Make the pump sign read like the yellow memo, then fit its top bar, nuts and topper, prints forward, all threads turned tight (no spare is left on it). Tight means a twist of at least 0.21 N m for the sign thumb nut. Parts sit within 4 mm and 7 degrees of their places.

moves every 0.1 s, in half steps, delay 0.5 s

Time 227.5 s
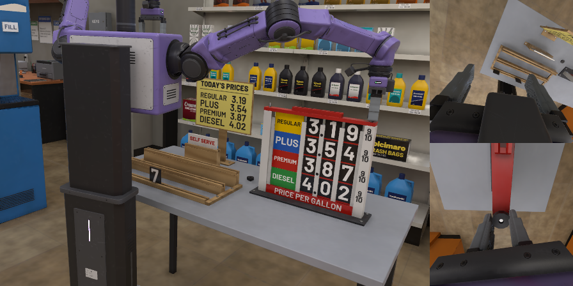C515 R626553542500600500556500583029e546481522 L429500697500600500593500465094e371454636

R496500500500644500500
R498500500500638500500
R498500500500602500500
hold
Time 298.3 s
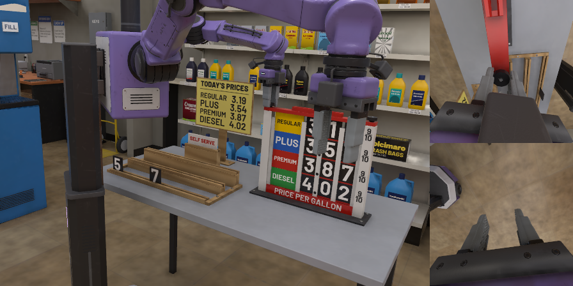C515 R552543400500600500565500424047e487473451 L553554593500600500408500461029e481490636

L498500500500642502500e505538508
L498500500500642500500
L498500500500642500500
L498500500500642500500e506540503
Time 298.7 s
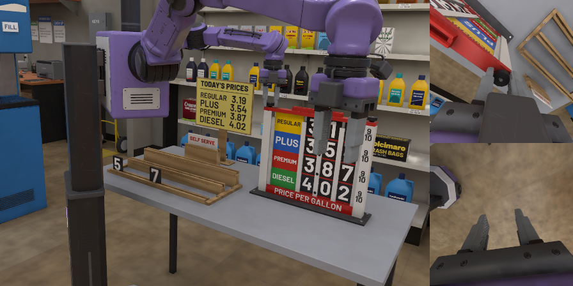C515 R552543400500600500565500424047e487473451 L553554593500600500404500527029e482496639

L498500500500638500500
L498500500500622500500
L498500500500598500500
L500500500500566500500
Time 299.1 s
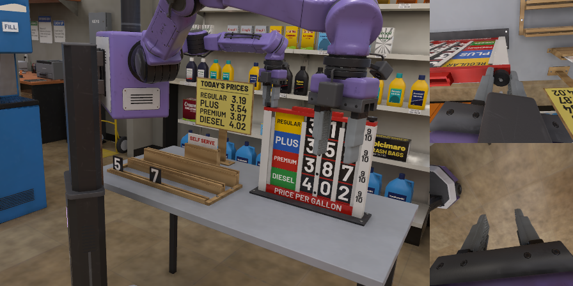C515 R552543400500600500565500424047e487473451 L553554593500600500449500586029e483502640

hold
hold
hold
hold
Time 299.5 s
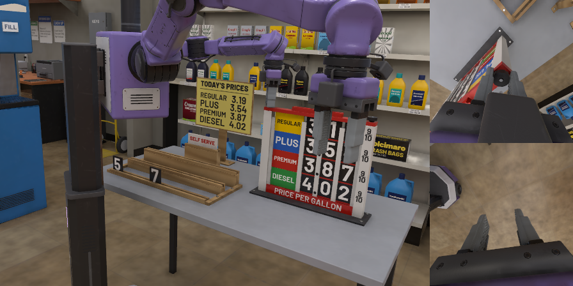C515 R552543400500600500565500424047e487473451 L553554593500600500514500599030e483506640

hold
L498500500500518500500e500512502
L498500500500532500500
L500500500500534500500
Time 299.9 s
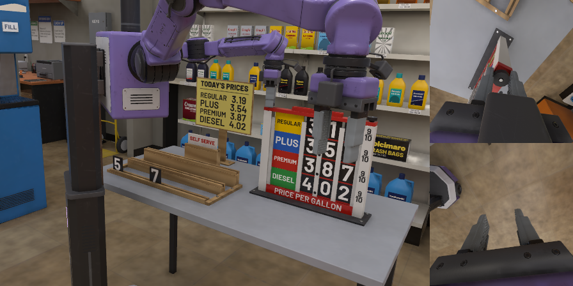C515 R552543400500600500565500424047e487473451 L553554593500600500529500596029e483507640

hold
hold
hold
hold
hold
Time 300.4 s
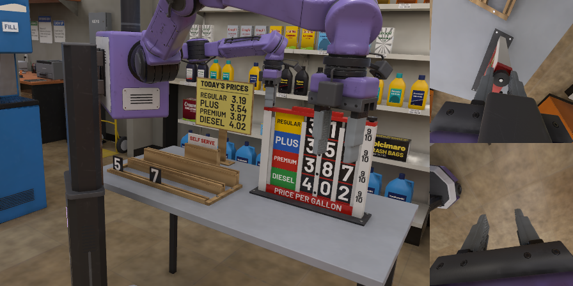C515 R552543400500600500565500424047e487473451 L553554593500600500541500591029e484509640

L500502500500502500519
hold
hold
hold
L498488502
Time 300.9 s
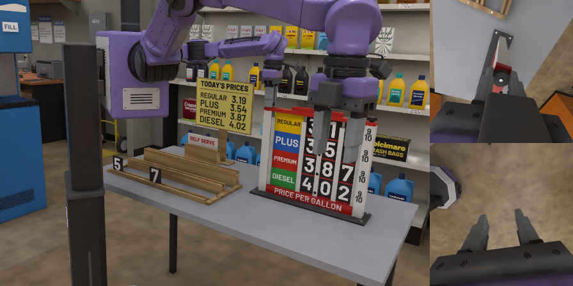C515 R552543400500600500565500424047e487473451 L553554593500600500543500590029e484509640

L498466502
L493440507
L481416516
L461402532e478450542
L437400552
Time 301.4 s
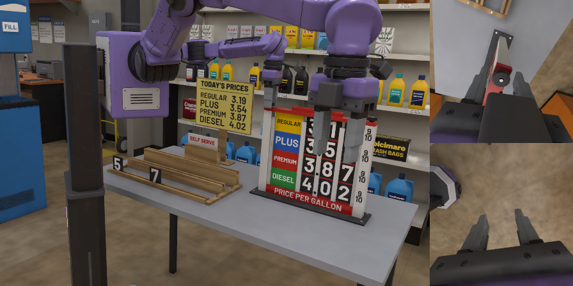C515 R552543400500600500565500424047e487473451 L553554593500600500544500590048e484509640

L417410572
L402426588
L393442595
L387456599e412476611
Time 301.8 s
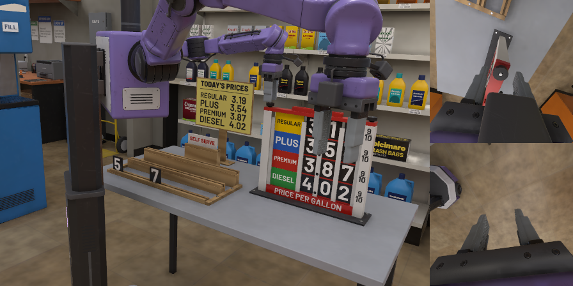C515 R552543400500600500565500424047e487473451 L551545595500600500544500590048e482503642

L385464600e402488608
L383470602
L383474602
L384478604
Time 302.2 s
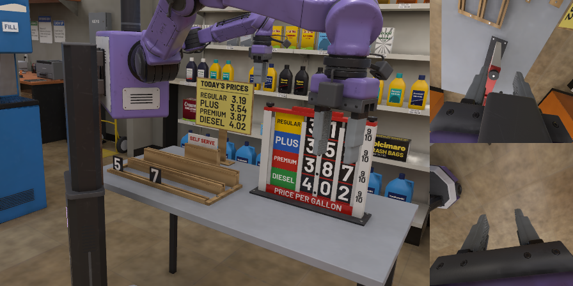C515 R552543400500600500565500424047e487473451 L537530607501600500544499590048e473495658

L384480604
L384484604
L384486604
L384492604e364526547
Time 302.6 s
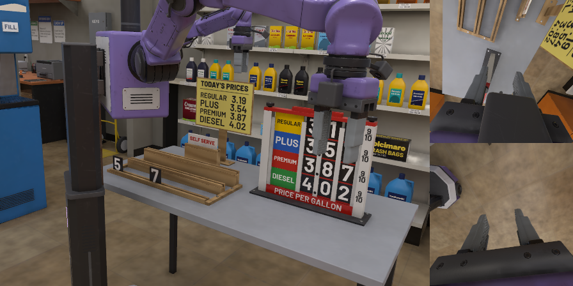C515 R552543400500600500565500424047e487473451 L521525621501600500544499590048e457493675

L384500604
L384510604
L389528599
L398548588
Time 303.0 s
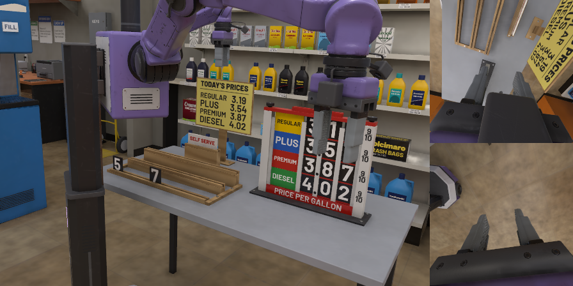C515 R552543400500600500565500424047e487473451 L503522637501600500544500590048e436494686

L415566573
L433576557
L454578541
L474574523
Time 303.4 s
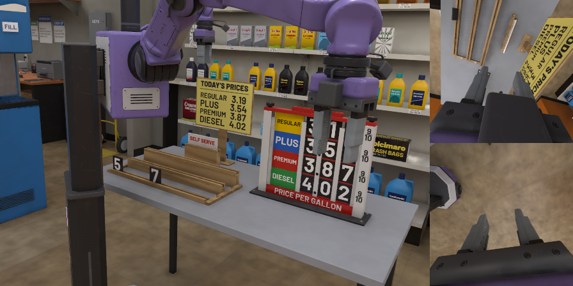C515 R552543400500600500565500424047e487473451 L485522653501600500544500590048e414500691

L487558509
L496536502
hold
hold
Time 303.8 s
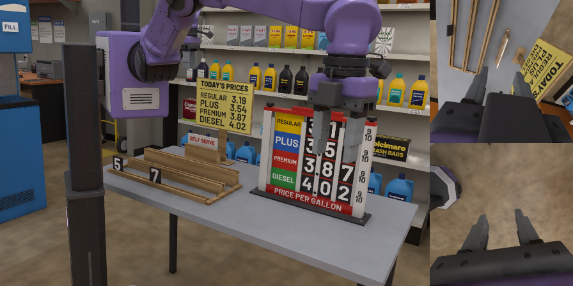C515 R552543400500600500565500424047e487473451 L472532664501600500544500590048e397508690

hold
hold
B501500505
B503500518
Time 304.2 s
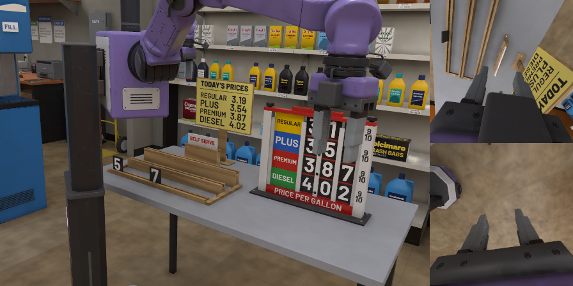C515 R552543400500600500565500424047e487473451 L470540666500600500544500590048e393511689

R502500502 L500500502 B506500537
L500500504 B509500554
R505498508 B511501563
B511501563
L498500502 B509500555
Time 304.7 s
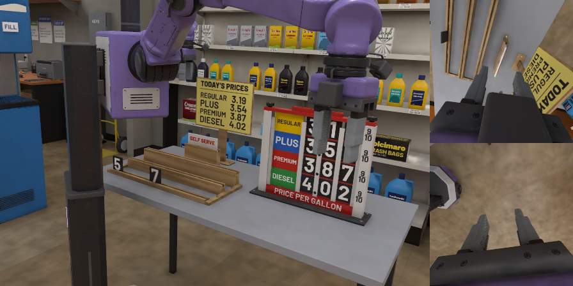C515 R553543401500600500566500425047e489473452 L469541666500600500543500590048e391511689

B506500540
B503500521
R497502494 L499498494
R497502492
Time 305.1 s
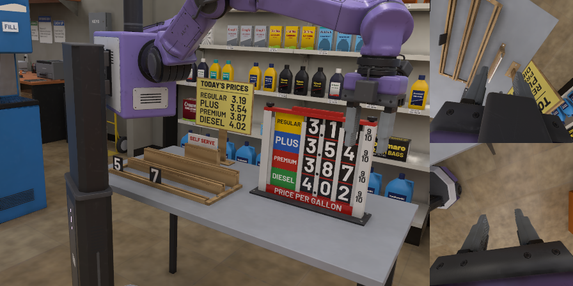C515 R579543425500600500577500436047e509473467 L455541674500600500529500596048e373511683

hold
hold
hold
hold
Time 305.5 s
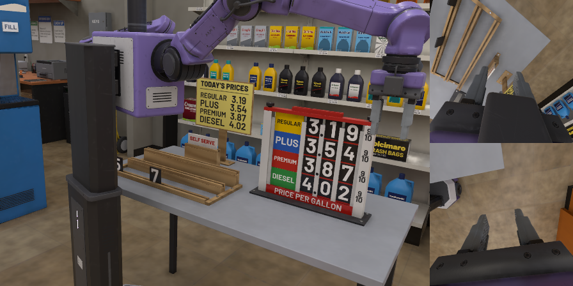C515 R593543443500600500583500444047e517473475 L445541678500600500519500598048e365511680

hold
R500500500
hold
hold
